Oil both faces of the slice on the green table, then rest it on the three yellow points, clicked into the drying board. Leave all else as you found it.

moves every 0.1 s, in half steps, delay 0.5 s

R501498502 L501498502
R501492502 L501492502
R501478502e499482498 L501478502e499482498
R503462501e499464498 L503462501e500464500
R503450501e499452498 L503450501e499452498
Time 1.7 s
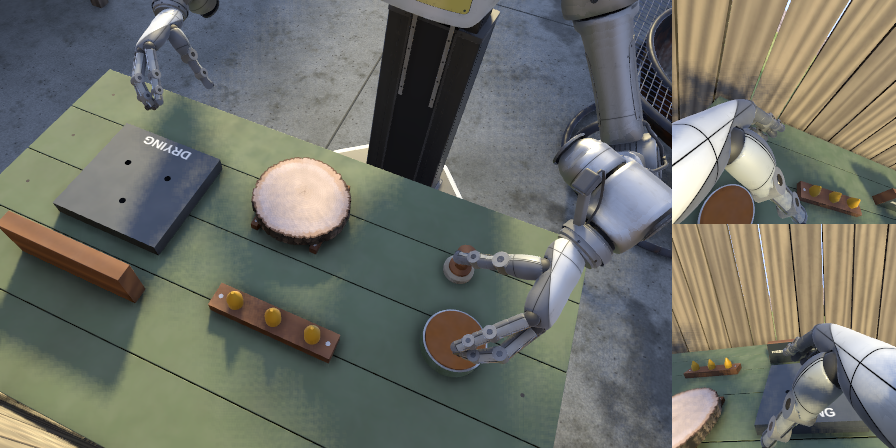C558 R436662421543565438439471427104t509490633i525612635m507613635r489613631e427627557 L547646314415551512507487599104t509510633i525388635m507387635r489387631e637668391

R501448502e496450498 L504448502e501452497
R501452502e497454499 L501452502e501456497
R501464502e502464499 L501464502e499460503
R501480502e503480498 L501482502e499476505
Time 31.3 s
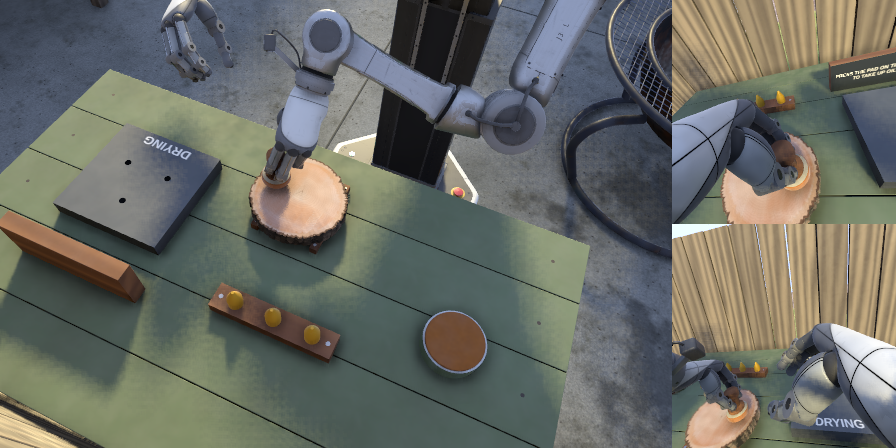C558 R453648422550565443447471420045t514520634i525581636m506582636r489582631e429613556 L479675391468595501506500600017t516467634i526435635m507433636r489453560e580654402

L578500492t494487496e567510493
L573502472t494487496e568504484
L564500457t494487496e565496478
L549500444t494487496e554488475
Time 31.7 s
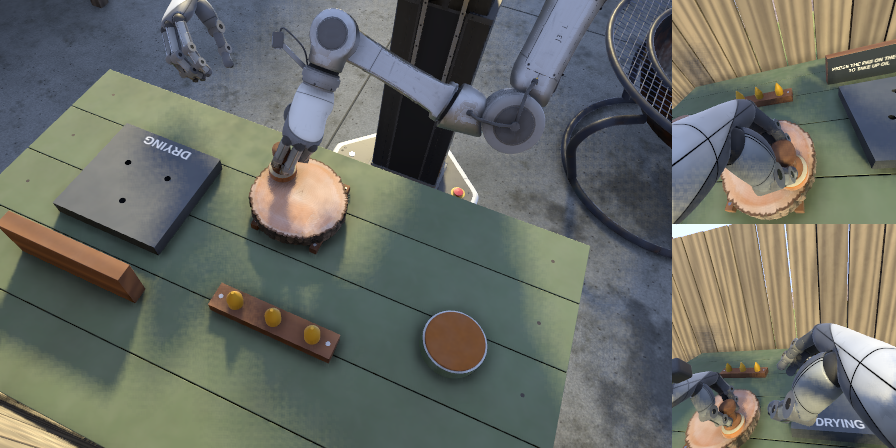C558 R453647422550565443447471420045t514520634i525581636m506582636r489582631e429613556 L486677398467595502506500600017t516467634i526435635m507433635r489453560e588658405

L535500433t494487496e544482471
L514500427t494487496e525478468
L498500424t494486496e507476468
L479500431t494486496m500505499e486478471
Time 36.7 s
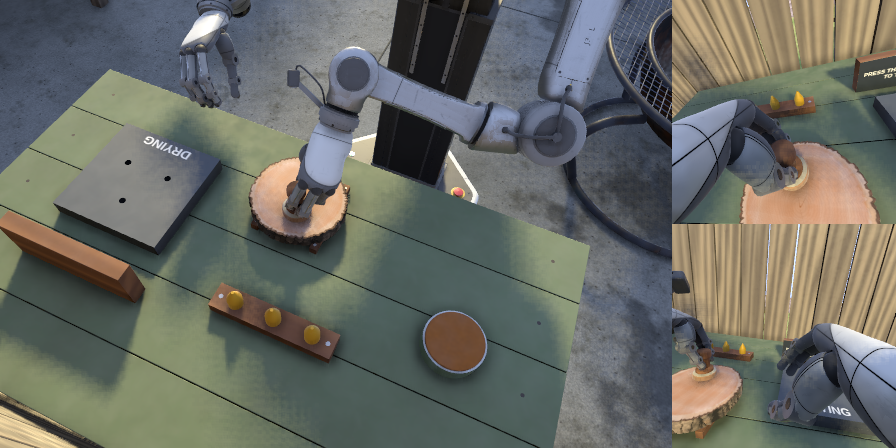C558 R456668421522579443451458423045t514520634i525581636m506582636r489582631e431625551 L490678374468595502506500600017t516467634i526436635m507434635r489453560e594652393

R597498510471488531500e508536456 Lt495486496
R594490513470486525500e507530459 Lt495486496
R585486517474486519500e505522464 Lt495486496
R568486517478488515500e504516471 Lt495486496
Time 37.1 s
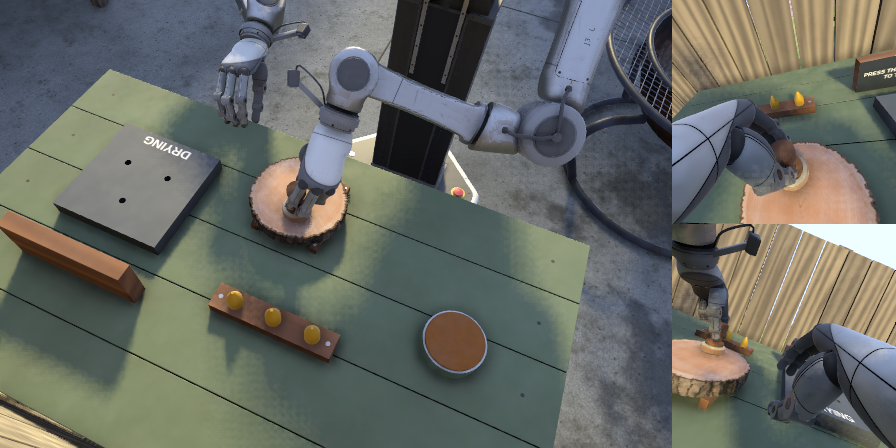C558 R467678419499576435465439429045t514520634i525581636m506582636r489582631e433633544 L490678374468595502506500600017t516467634i526436635m507434635r489453560e594652393

R546490514485490509500e501510479 Lt495486496
R526494508491494504500e499504487 Lt495486496
Lt495486496
Lt495486496
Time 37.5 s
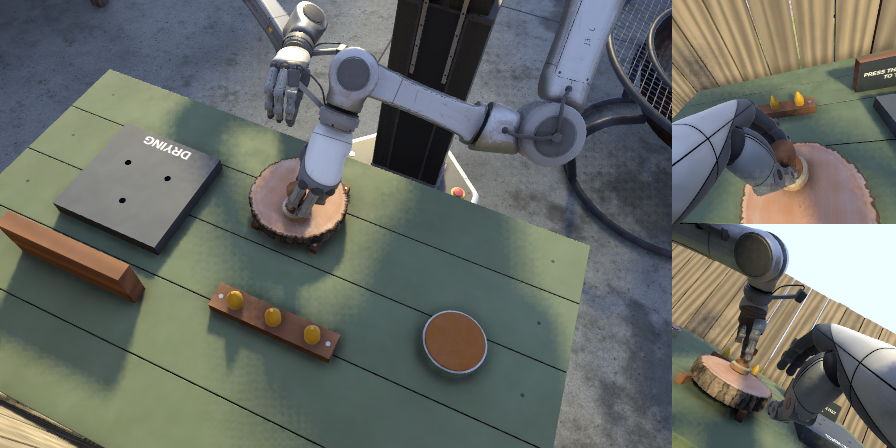C558 R486676421489559420486419443045t514520634i525581636m506582636r489582631e436642535 L490678374468595502506500600017t516467634i526436635m507434635r489453560e594652393

Lt495486496
Lt495486496
R502506495 Lt495486496
R502522481 Lt495486496
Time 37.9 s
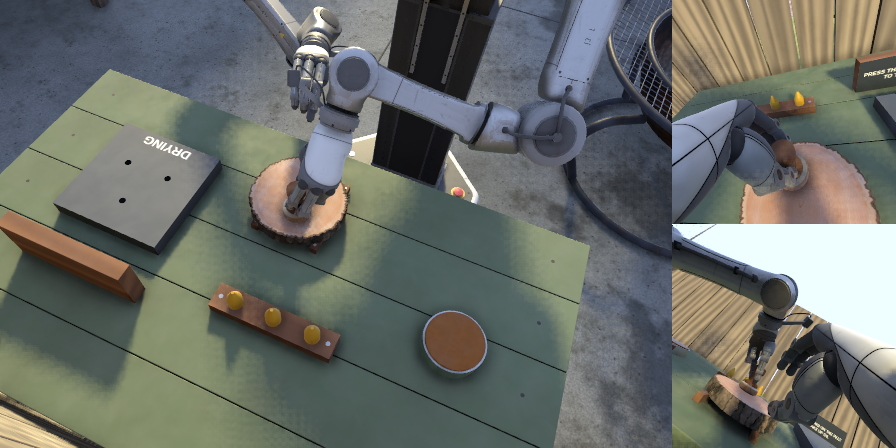C558 R494674423490549414494413451045t514520634i525581636m506582636r489582631e437645531 L490678374468595502506500600017t516467634i526436635m507434635r489453560e594652393

R501538469 Lt495486496
R499552456502498499500 Lt495486496
R499556452 Lt495486496
R499546456 Lt495486496
R499534465 Lt495486496
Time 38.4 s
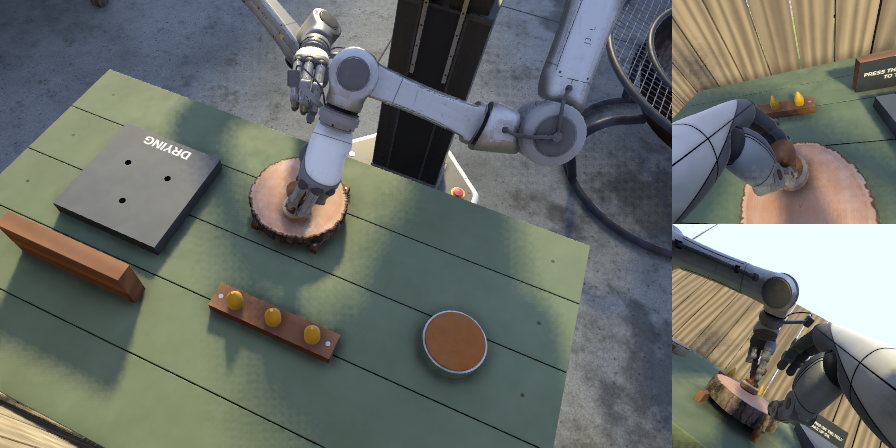C558 R494675422490550414494413451045t514520634i525581636m506582636r489582631e437645531 L490678374468595502506500600017t516467634i526436635m507433635r489453560e594652393

R499522470 Lt495486496
R500512471 Lt495486496
R498504472 Lt495486496
R498502472 Lt495486496
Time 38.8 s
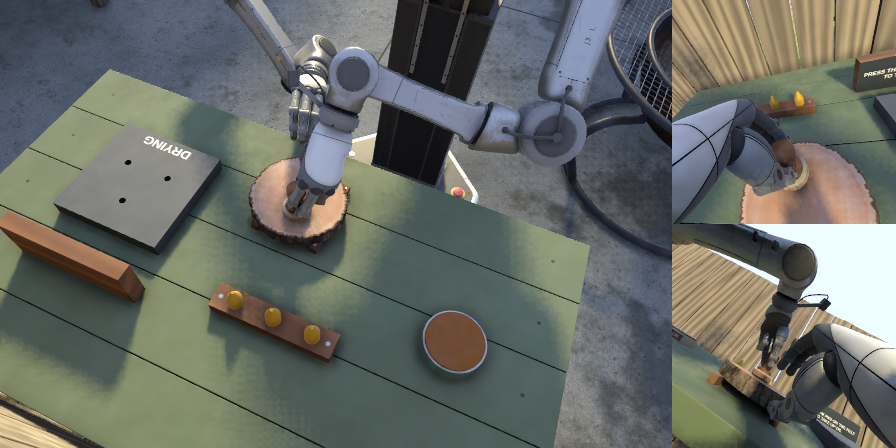C558 R494686413491550414494413450045t514520634i525581636m506582636r489582631e440650523 L490678374468595502506500600017t516467634i526436635m507434635r489453560e594652393

R497500470t499496500 Lt495486496
R498500472t499495500 Lt495486496
R497500470t499494500 Lt495486496
R498500472 Lt495486496
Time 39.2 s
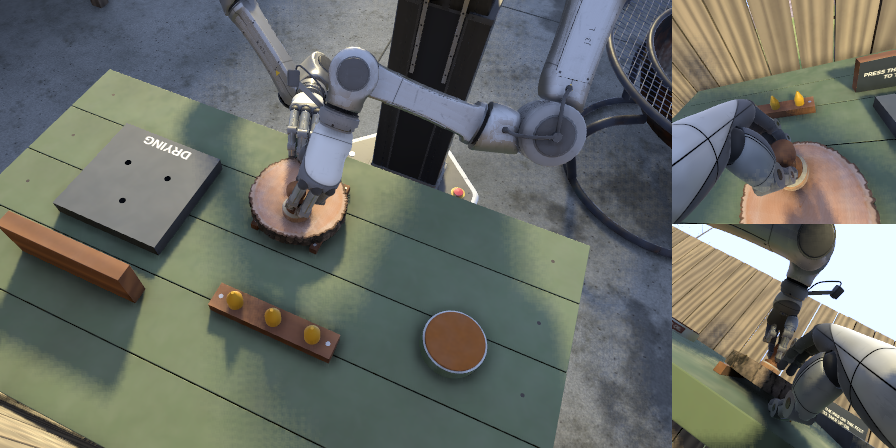C558 R493691406491550414494414450042t514523634i525581636m506582636r489582631e442653517 L490678374468595502506500600017t516467634i526436635m507433635r489453560e594652393

Rt499494501 Lt495486496
Lt495486496
Rt499494501 Lt495487496
Lt495487496m500506498
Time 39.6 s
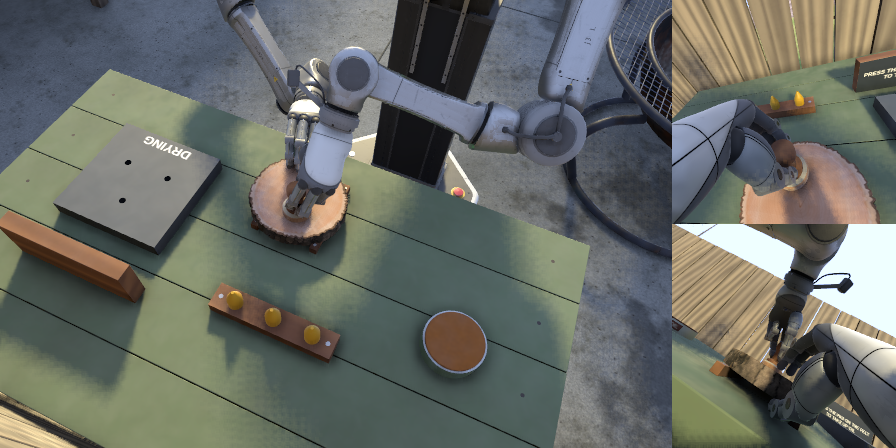C558 R493691401491551414494414450043t514523634i525581636m506582636r489582631e442654514 L490678374468595502506500600017t516467634i526435635m507433635r489453560e594652393

Rt499496501i500496500m500496500r500497500 L510498498t495487496
R502504495t500497501i500492500m500493500r500494500 L524488485t495487496
Rt500498500i500490499m500490499r500491500 L541476470500496500500t495487496
R502502495i500489499m500490499r500490500 L559470452500488500500t495487496e542490481
Ri500489500m500489500r500489500 L572474442500480500500t495487496e547490482
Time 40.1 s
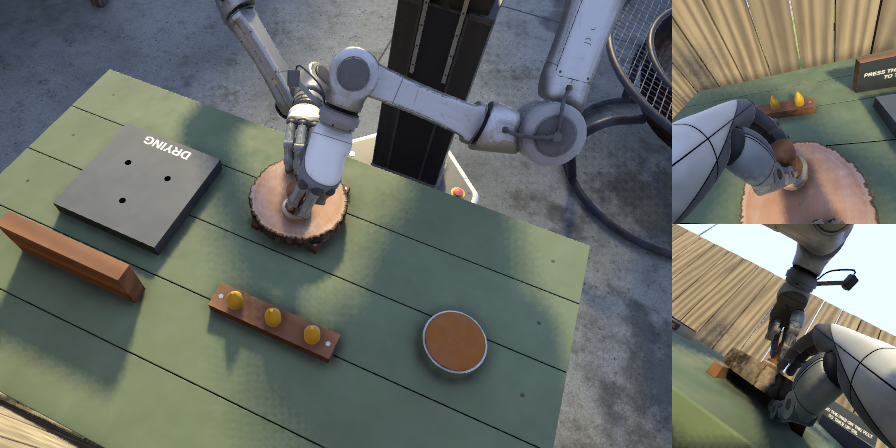C558 R492690398491551414494414450044t514521634i525581636m506582636r489582631e443654512 L490678374468595502506500600017t516467633i526435635m507433635r489453560e594652393

R501500497t500505500i500498500m500500499r500495500 L579484437500474500500t495491498i499504499m500505499e546496490
R501502497t503528493i498489495m500496497 L579494437500468500500t495490497i499505499e540502497
R501502497t506547481i497478489m500490494r500497499 L579498437500464500500t496488496i499506498m499506498e536502501
R502498499t507552475i497471487m499485494r500490497 L577498438500464500500t496486496m499507497e531500501
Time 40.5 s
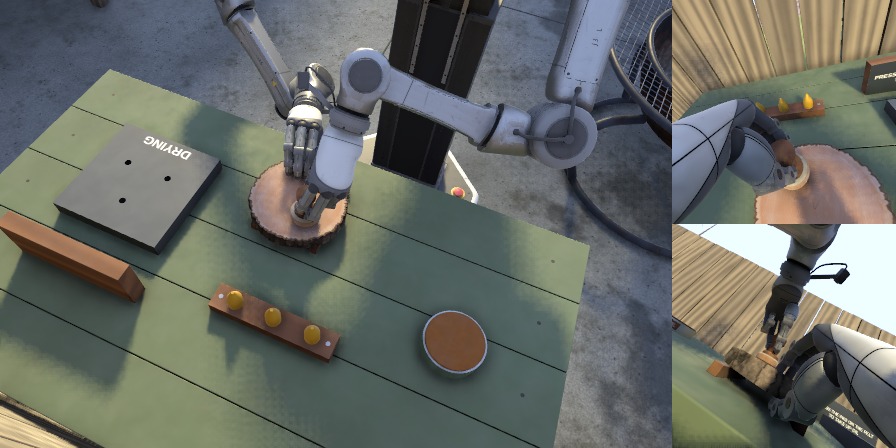C558 R492691397491551414494414450033t514523633i525572635m506572635r489573631e443655511 L498674368468595501502500600017t516467633i526435635m507433635r489453560e600651391

R503498501t506546478i497469487m499482493r500488496 L579498437499464498500t496486496e529500500
R502490499t506546477m499481492 L579498437499464498500t496486496e526498499
R500472496t506546477i492469486 L578498435499462498500t496486496e523496498
R499452489t505546478 L576500436498462501500t496487496e522496499
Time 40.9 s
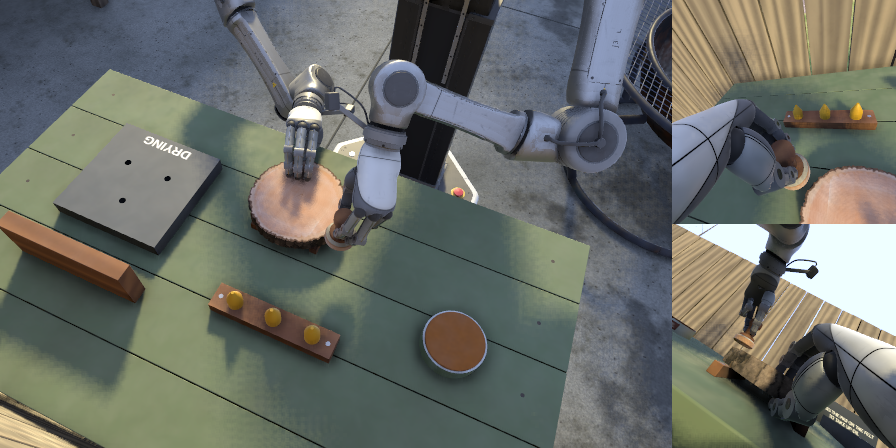C558 R492691397491550414494413450030t515526633i525571635m507573635r489570632e443655511 L512672355468595495483500599017t516467634i526435635m507433636r489453560e608650390

R499434483t505545478m500483493 L577500438498464501500t496487496e519496498
R499420478505500502500t505546477i496472488m500487495 L579500437499466498500t496487496e520494495
R499408474508498503500t505547476i495474488e479484488 L579506437499470498500t496487496e521492492
R500404476518494505500t505547476m500490496r500492497e471476480 L572516442499476498500t496487496e524492495
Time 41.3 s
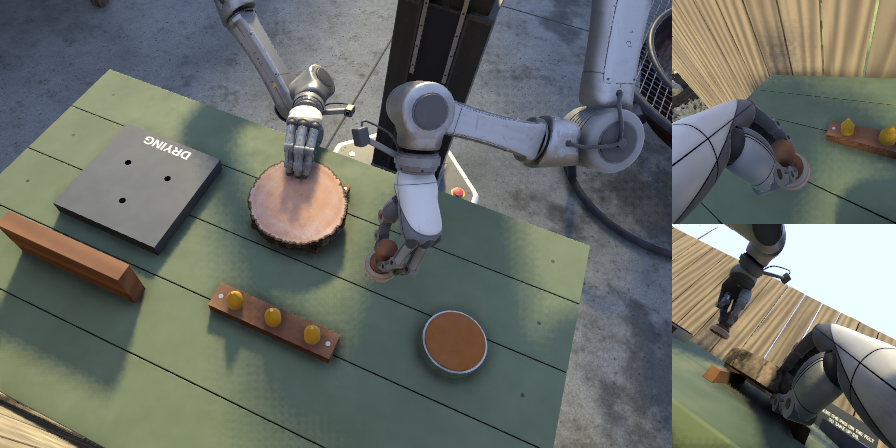C558 R492689396491548413495412452025t515529632i519571634m506572635r489569632e443655510 L529672341470595487458499591017t516467634i526435635m507433635r489453560e614650390

R503410483534486511500t505545477i498473488m500489495e454460468 L561526452t496487496e529494500
R507422490546476518500t504544477i503471487e431432442 L544530466498496501500t496487496e526496503
R508434494550468523500t504544478e413398413 L525530484t496487496
R507446490549462525500t504544478e406368398 L509522496t496487496
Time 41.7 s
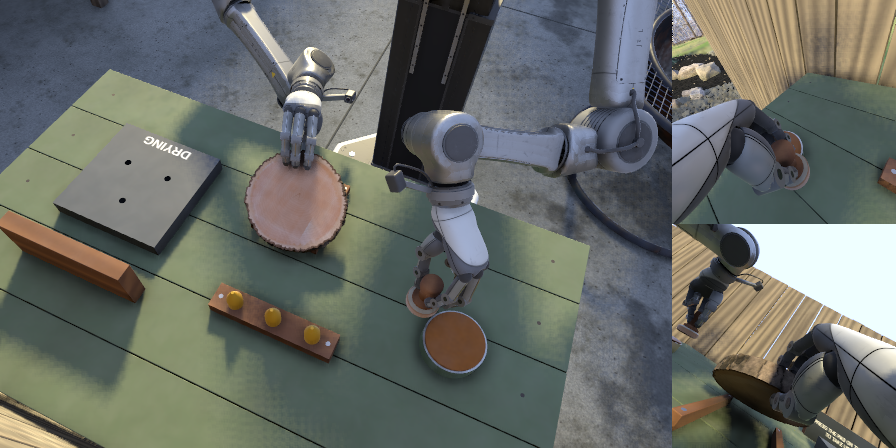C558 R492675392491552415495414449021t515530633i527567634m506567634r489566631e440653511 L545672327475595480437499577017t516467634i526435635m507433635r489453560e619650389

R503460488543456526500t504544477i497474487r500491496e415348403 L503512501t496487496
R498468486536450525500t504545477i496475488r500489496e430336416 L501504502t496486496
R497472484531446523500t504545477i493476489e447332425 Lt496486496m500506498
R496474482528444522500t504547476i490480490r500489496e468332427 Lt496486496
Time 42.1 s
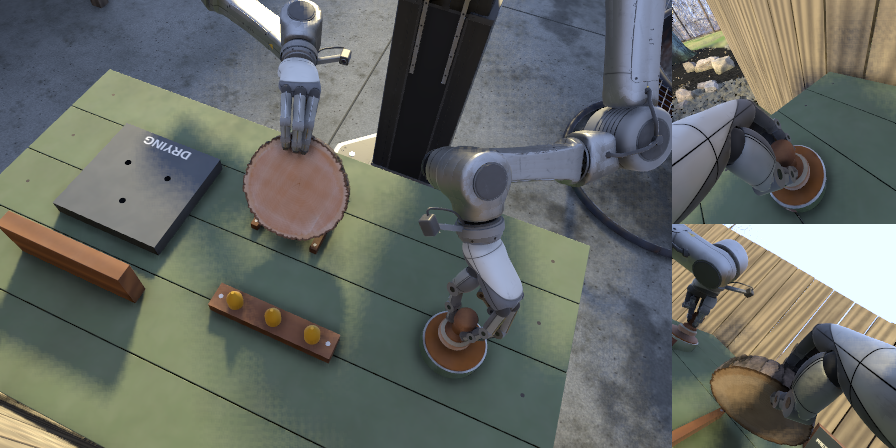C558 R492659389495573431510432427020t516531632i522568635m506567634r489566631e430644503 L556678317477595478430500572017t516467634i526435635m507433635r489453560e626648389

R496476482524442524500t504546477i494477489r500489496e488324422 Lt496486496
R499478483522440523500t504545477i500472487r501493498 Lt496486496
R498482486517440523500t504545477i498473488m499490496r501492497 Lt496486495
R499486489514442520500t504545477i496474488 Lt496486495
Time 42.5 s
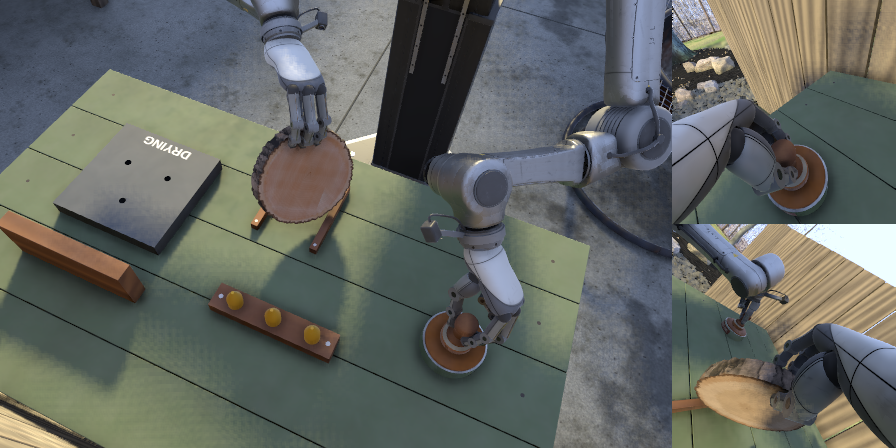C558 R493652387498589455547461421020t515529633i531564634m507567634r489569632e413614483 L557680317477595477430500572017t516467634i526435635m507433635r489453560e627649390

R501490493509440520500t503545477r500492497 Lt496486496
R500492496505442520500t503545477i502472487 Lt496486496
R497492495502450519500t503545477 Lt496486496
R496492495500456515500t503545477i499473488e619398420 Lt496486496
